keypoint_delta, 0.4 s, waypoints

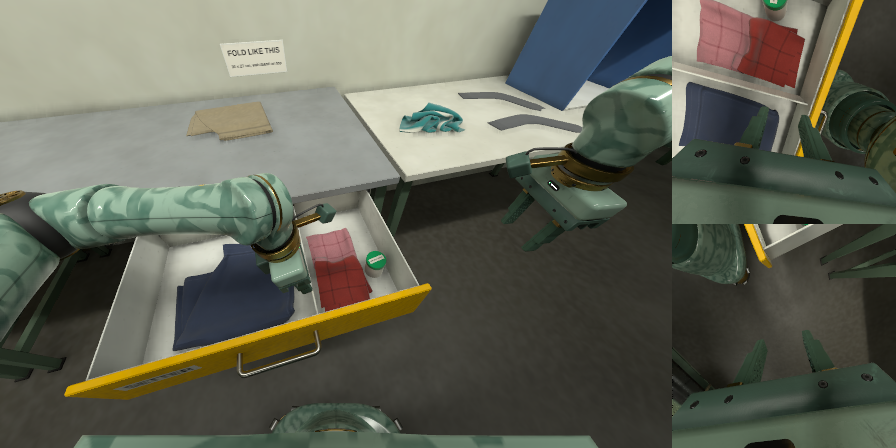R 326 312 243, 0 100 0, -12 0 99, 50. L -65 403 202, 16 99 6, 31 1 -95, 43. Base. Head 0 50. Camera 1277, 0 77 64, 100 0 0

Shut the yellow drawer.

R500500500 L461506461462503494470505478 B500499500
